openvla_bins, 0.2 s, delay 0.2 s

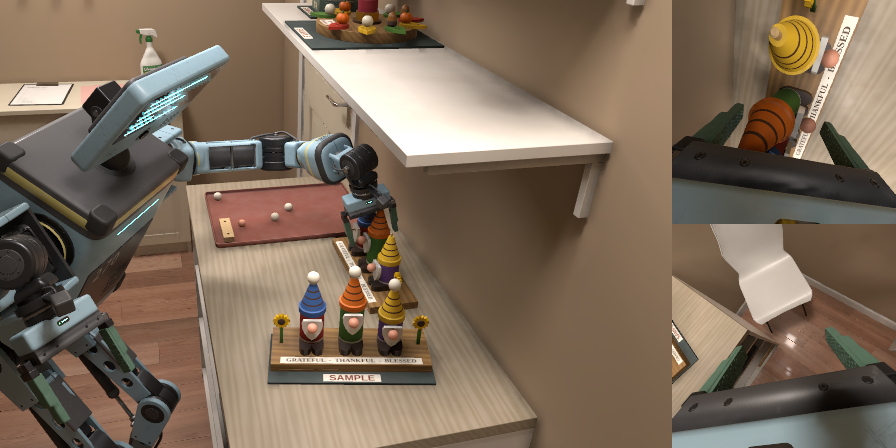R -342 233 909, 46 87 16, -48 40 -78, 110. L 95 24 1640, 19 83 53, -94 31 -14, 107. Base. Camera 920, 5 -88 -48

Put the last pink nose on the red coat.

128 128 128 128 128 128 255 126 110 136 128 133 139 249 128 128 128
